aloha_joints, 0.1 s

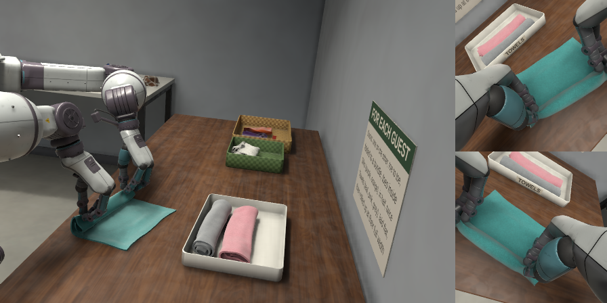R joints 136 52 -103 124 72 -75 84, 647 -131 858, -26 10 -96, 96 -11 -27, 0, tips 21 45 154, 30 62 155, 6 61 155. L joints 120 42 -84 114 72 -79 57, 685 46 859, -28 1 -96, -92 28 28, 0, tips 22 -49 153, 30 -67 155, 6 -64 153. Torso joints 298. Base. Camera 1093 -1069 1402, -10 94 -33, 99 14 9
[2.101, 0.730, -1.471, 1.985, 1.261, -1.375, 1.000, 0.00, 0.022, -0.049, 0.153, 0.030, -0.067, 0.155, 0.006, -0.064, 0.153, 2.375, 0.899, -1.801, 2.160, 1.257, -1.317, 1.460, 0.00, 0.021, 0.045, 0.154, 0.030, 0.062, 0.155, 0.006, 0.061, 0.155, 0.298, 0.000, 0.000, 0.000]

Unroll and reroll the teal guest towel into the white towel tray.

[2.100, 0.722, -1.470, 1.966, 1.281, -1.380, 0.988, 0.00, 0.023, -0.064, 0.149, 0.030, -0.056, 0.151, 0.006, -0.062, 0.152, 2.372, 0.898, -1.798, 2.141, 1.284, -1.311, 1.434, 0.00, 0.023, 0.063, 0.148, 0.029, 0.052, 0.150, 0.006, 0.057, 0.152, 0.298, 0.000, 0.000, 0.000]
